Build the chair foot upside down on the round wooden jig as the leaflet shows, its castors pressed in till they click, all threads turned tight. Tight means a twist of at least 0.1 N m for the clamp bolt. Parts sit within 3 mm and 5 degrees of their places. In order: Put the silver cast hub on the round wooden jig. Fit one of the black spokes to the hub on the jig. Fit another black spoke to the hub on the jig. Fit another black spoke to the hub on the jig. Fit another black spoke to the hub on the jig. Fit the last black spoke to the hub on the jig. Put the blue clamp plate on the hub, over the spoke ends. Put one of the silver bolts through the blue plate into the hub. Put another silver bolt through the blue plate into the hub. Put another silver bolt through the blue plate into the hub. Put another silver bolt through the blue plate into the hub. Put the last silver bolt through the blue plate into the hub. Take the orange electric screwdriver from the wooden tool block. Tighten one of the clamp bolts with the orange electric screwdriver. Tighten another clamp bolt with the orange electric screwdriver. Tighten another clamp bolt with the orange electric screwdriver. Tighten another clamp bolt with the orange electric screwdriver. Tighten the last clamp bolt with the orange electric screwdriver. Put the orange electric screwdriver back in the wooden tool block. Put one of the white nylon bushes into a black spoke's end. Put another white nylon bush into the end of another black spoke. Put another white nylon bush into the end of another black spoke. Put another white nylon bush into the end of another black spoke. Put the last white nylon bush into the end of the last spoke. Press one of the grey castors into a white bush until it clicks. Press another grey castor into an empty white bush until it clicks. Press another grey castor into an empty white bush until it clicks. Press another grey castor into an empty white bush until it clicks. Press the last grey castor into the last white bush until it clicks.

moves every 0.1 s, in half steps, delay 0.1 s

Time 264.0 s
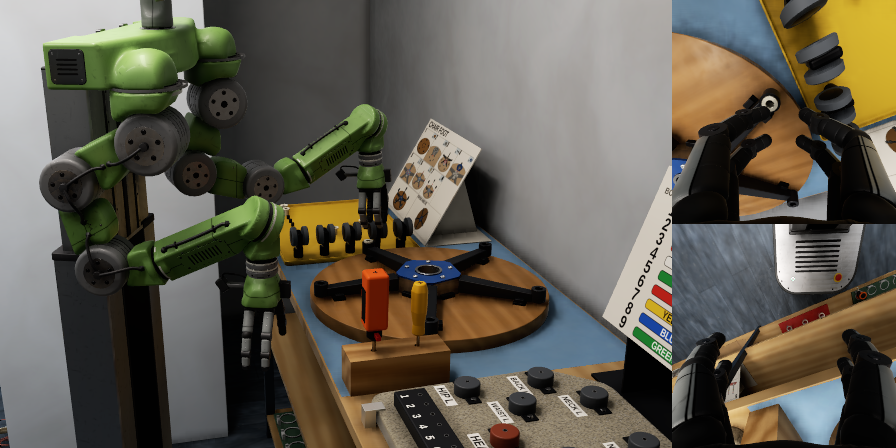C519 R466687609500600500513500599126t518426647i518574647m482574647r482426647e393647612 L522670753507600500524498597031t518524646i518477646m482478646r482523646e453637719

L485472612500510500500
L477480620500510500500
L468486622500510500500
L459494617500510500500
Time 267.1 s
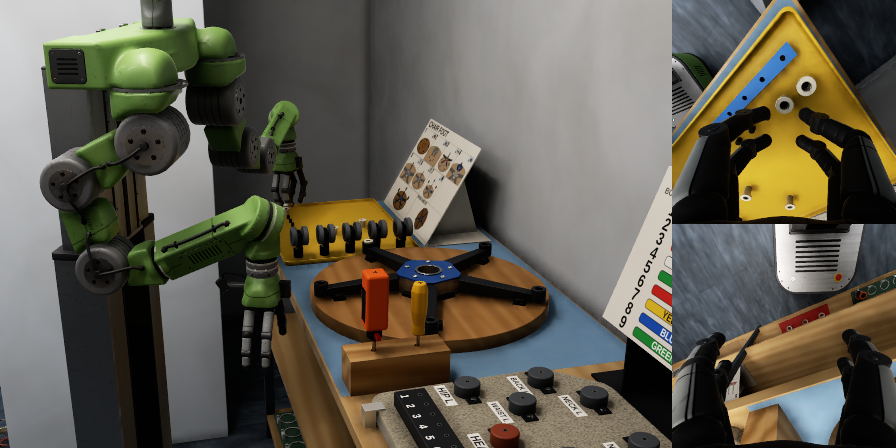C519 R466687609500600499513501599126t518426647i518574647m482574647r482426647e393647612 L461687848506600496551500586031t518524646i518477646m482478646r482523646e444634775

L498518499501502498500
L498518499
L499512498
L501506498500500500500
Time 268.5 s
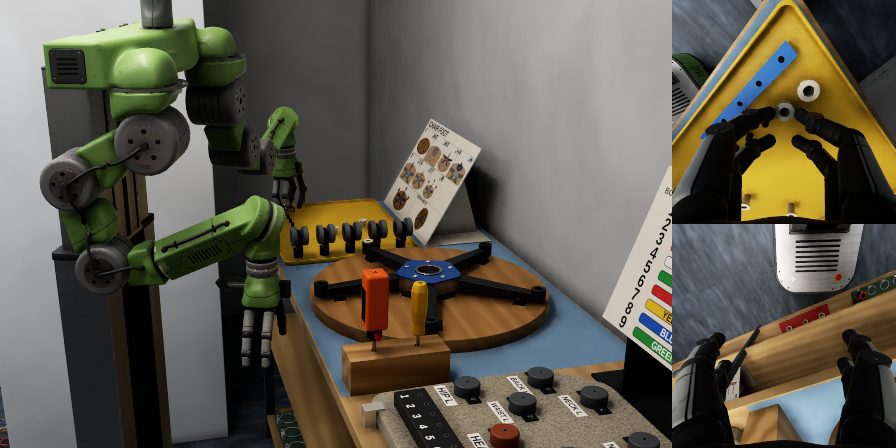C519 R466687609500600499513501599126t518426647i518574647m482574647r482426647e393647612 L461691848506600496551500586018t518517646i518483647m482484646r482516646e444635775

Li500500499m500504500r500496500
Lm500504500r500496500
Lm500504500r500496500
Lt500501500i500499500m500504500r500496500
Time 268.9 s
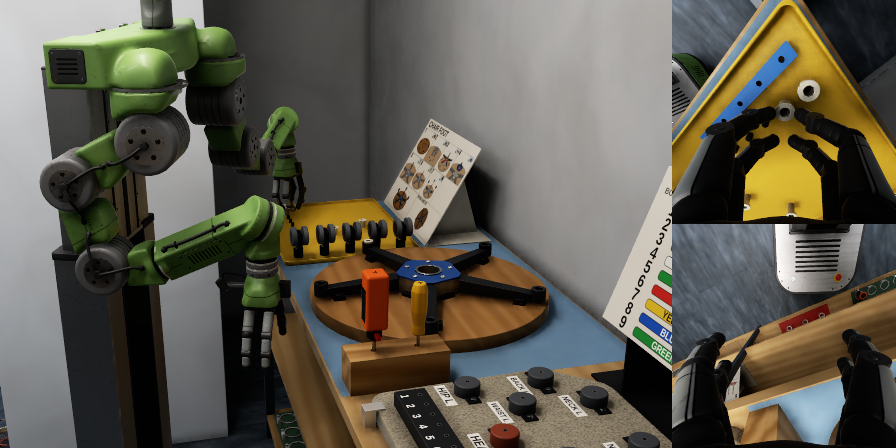C519 R466687609500600499513501599126t518426647i518574647m482574647r482426647e393647612 L461691848506600496551500586019t518519646i518483646m482488646r482512646e444635775

Lm500504500r500496500
Lm500504500r500495500
Lm500504500r500495500
Lt500497499i500504499m500503498r500496498
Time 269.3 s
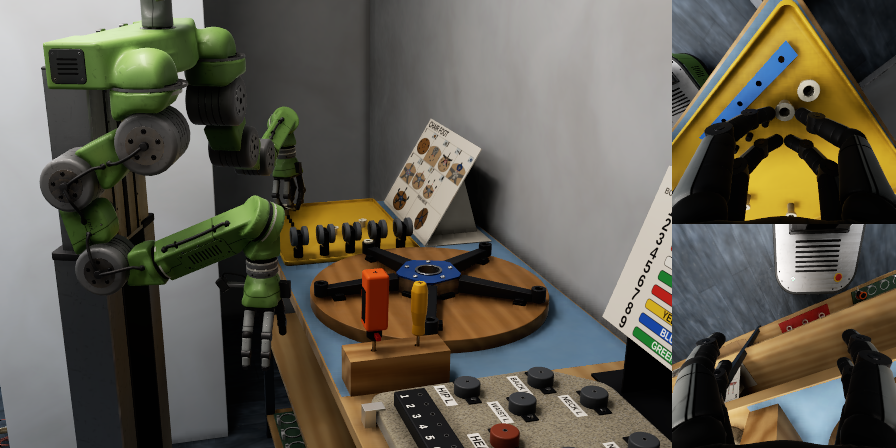C519 R466687609500600499513501599126t518426647i518574647m482574647r482426647e393647612 L461691848506600496551500586021t518519646i518482646m482492646r482508647e444635775

Lt500492497i500512496m500511494r500489494
Lt500497501i500503501m500503500r500498500
Lt500501501i500499501m500501500r500498500
Lt500498499i500505498m500509496r500491496
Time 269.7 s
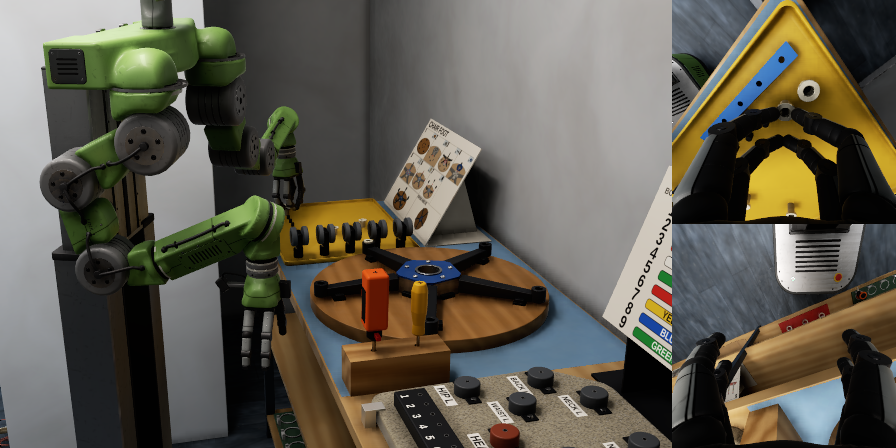C519 R466687609500600499513501599126t518426647i518574647m482574647r482426647e393647612 L461691848506600496551500586011t518514645i518487645m482493647r482506647e444635775

Lt500494498i500509496m500513494r500486494
Lt500493498i500510496m500514494r500485493
Li500511496m500515493r500485493
Lt500494498i500512496m500516493r500484493
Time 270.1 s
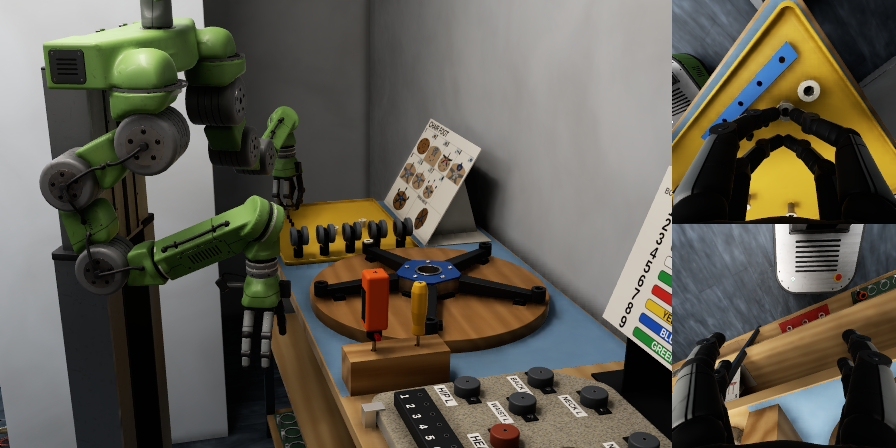C519 R466687609500600499513501599126t518426647i518574647m482574647r482426647e393647612 L461691848506600496551500586009t518513645i518488645m482494646r482505646e444635775

Lt500493498i500514495m500517492r500482492
Lt500492497i500515494m500518491r500481490
Lt500491496i500516493m500520490r500480489
Li500517492m500520489
Lr500480489
hold
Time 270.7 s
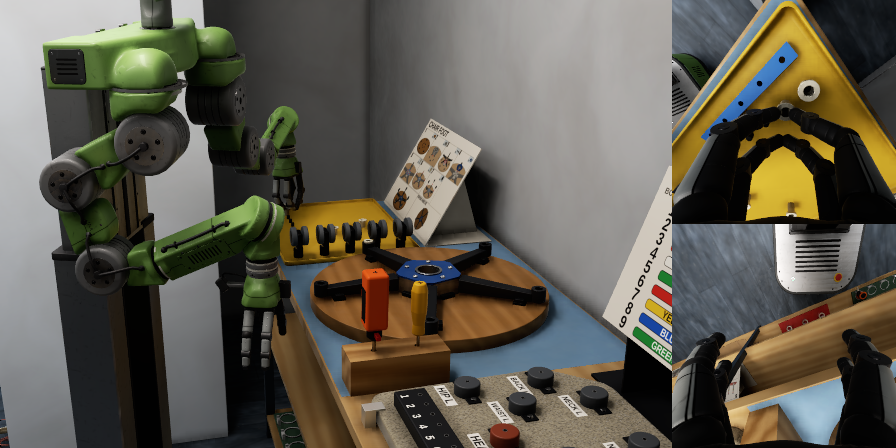C519 R466687609500600499513501599126t518426647i518574647m482574647r482426647e393647612 L461691848506600496551500586008t518512645i518488646m482494646r482505647e444635775

hold
L501498498
L501494498
L501488498
L501478498
L501466498
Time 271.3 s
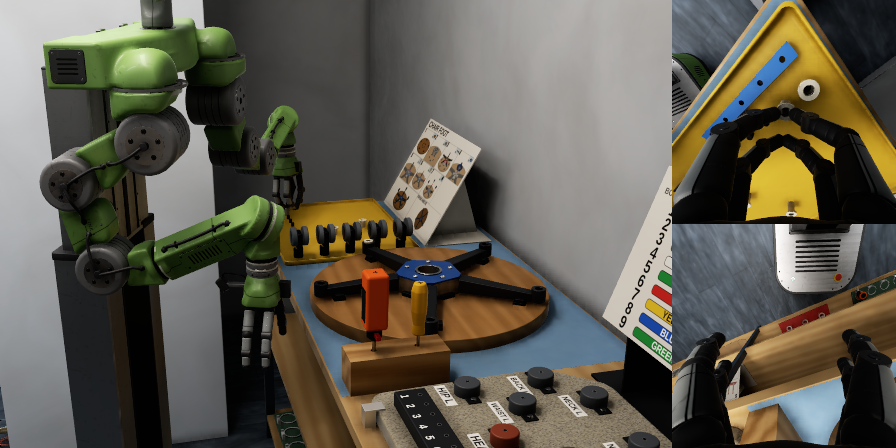C519 R466687609500600499513501599126t518426647i518574647m482574647r482426647e393647612 L461690848506600496551500586008t518513645i518488645m482494646r482505647e444635775

L505458495
L518450486
L534448474
L555450455
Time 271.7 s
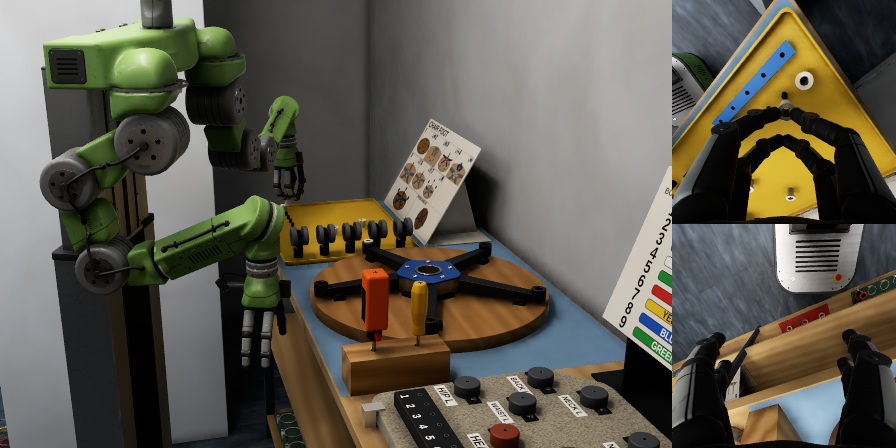C519 R466687609500600499513501599126t518426647i518574647m482574647r482426647e393647612 L463682847506600497551500586008t518513645i518489645m482494646r482505647e445633774

L574456437
L586462425
L592468417
L592474410498502501500
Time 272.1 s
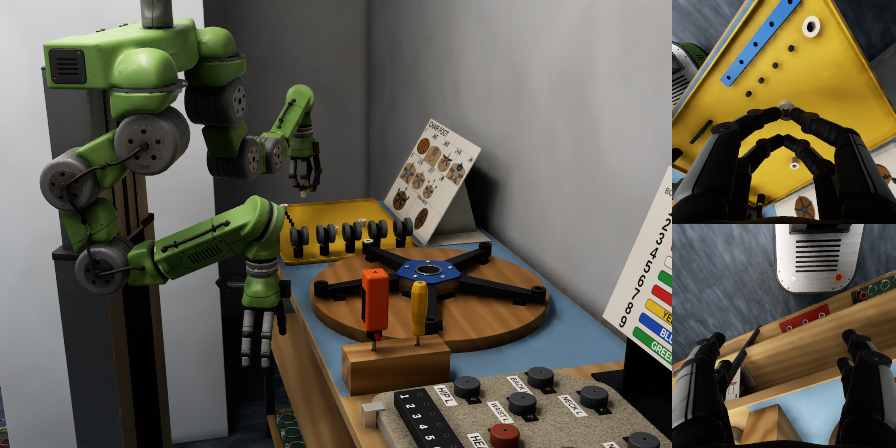C519 R466687609500600499513501599126t518426647i518574647m482574647r482426647e393647612 L477672835506600497551499586008t518513645i518489645m482494646r482505647e451632766

L590480408
L587482405
L584484400
L583486398
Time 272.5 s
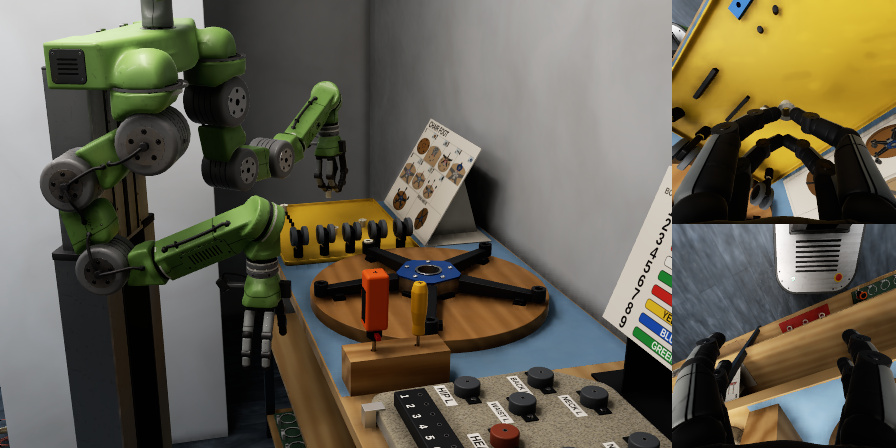C519 R466687609500600499513501599126t518426647i518574647m482574647r482426647e393647612 L496667815506600497552499585008t518513645i518489645m482494646r482505647e457631754

L581490395
L577492394496502499500
L573494393
L571496388
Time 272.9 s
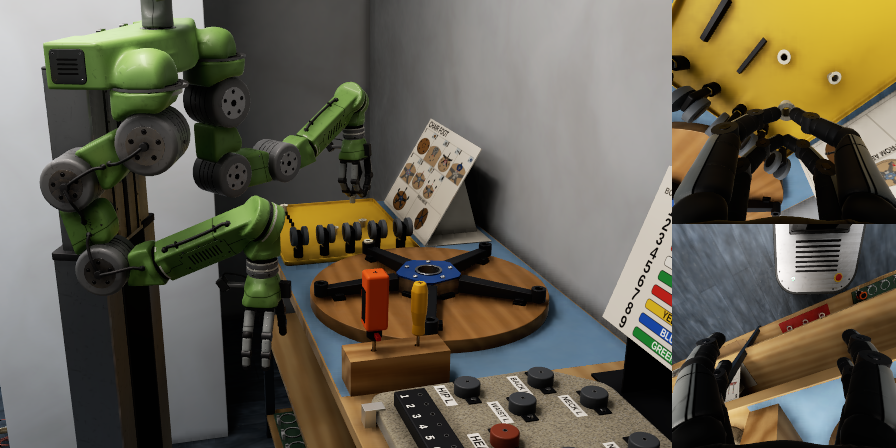C519 R466687609500600499513501599126t518426647i518574647m482574647r482426647e393647612 L513665793506600497553500585008t518513645i518489645m482494646r482505647e461629741

L565496385
L563498384
Re500502500 L561498384498502499500e510484453
L558498383e510488455
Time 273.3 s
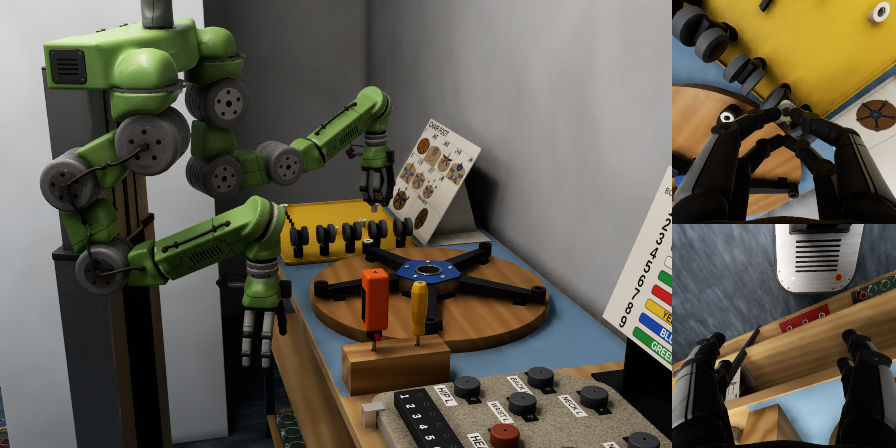C519 R466687609500600499513501599126t518426647i518574647m482574647r482426647e393647612 L527664769506600497553500585008t518513645i518489645m482494646r482505647e464629731

L552498381
L548500378
L544500379
L541500376e518506461
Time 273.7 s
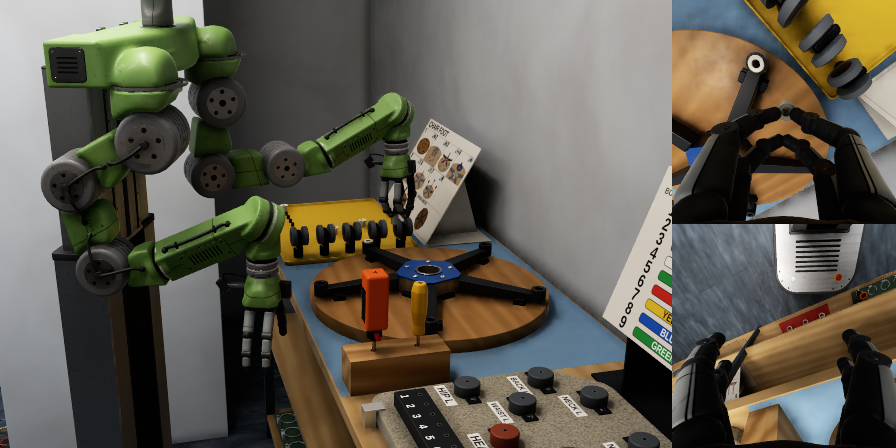C519 R466687609500600499513501599126t518426647i518574647m482574647r482426647e393647612 L538664744505600496553500585008t518513645i518489645m482494646r482505647e466626721

L537498375e521508460
L532500376500502500500
L530498376
L527500375
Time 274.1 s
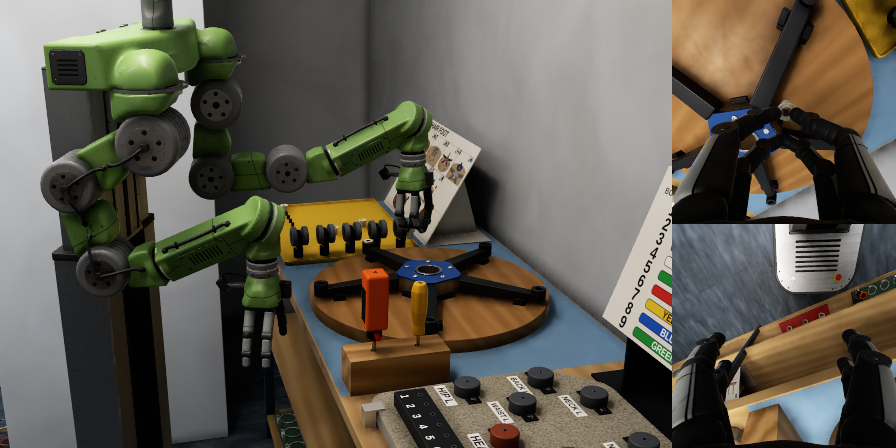C519 R466687609500600499513501599126t518426647i518574647m482574647r482426647e393648612 L547664714505600497554500584008t518513645i518489645m482494646r482505647e472626710

L525500374
L520502375
L514504374498502499500
L511504373
